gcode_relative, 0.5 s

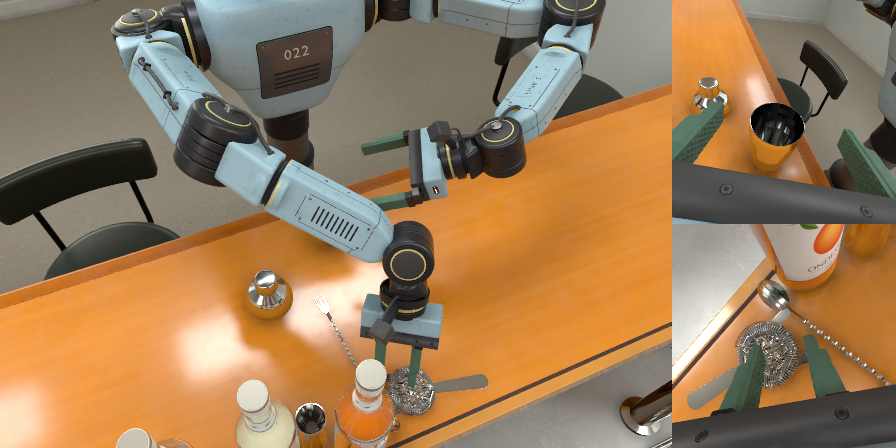R 643 -43 1049, 45 -21 -87, -56 -82 -9, 38. L 367 28 1176, -39 -84 -37, -91 42 0, 110. Camera 863 -238 1841, -53 22 -82, 38 93 1

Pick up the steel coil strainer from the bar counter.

T1 G91 G1 X3.3 Y-1.7 Z-27.3 A0.0 B0.1 C-2.5 S37.6
